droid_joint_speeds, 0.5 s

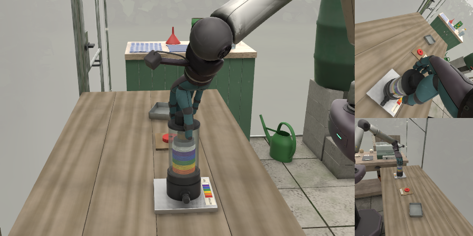R joints -39 34 -3 86 -37 72 117, 524 202 179, 1 0 -100, 42 -91 0, 78, tips 15 1 125, 21 93 125, 4 94 125, -12 94 122, -28 95 107. Torso joints 737. Base. Camera 424 1017 499, 13 -93 -35, -99 -13 0

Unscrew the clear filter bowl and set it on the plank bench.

[0.12, 0.40, -0.19, -0.68, 0.75, 0.82, 0.96, 0.33, 0.000, 0.010, 0.000, 0.000, -0.021, 0.000, 0.000, -0.018, 0.000, 0.000, -0.017, 0.000, 0.000, -0.019, 0.005, 0.000, 0.000, 0.000, 0.000]
